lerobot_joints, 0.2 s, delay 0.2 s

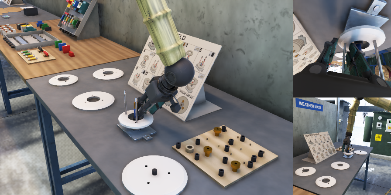R joints 113 5 -28 106 89 -64 22, 666 -354 74, 23 61 -76, -88 47 11, 36. Torso joints 775. Camera -137 -812 555, 78 44 -43, 49 -87 0
{"j1.pos": 113.4, "j2.pos": 4.7, "j3.pos": -28.1, "j4.pos": 106.4, "j5.pos": 88.8, "j6.pos": -64.3, "j7.pos": 21.9, "grip.pos": 32, "t1.pos": 775.0}

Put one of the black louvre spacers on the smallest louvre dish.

{"j1.pos": 114.4, "j2.pos": 4.6, "j3.pos": -28.4, "j4.pos": 107.0, "j5.pos": 88.2, "j6.pos": -64.3, "j7.pos": 22.3, "grip.pos": 32, "t1.pos": 775.1}
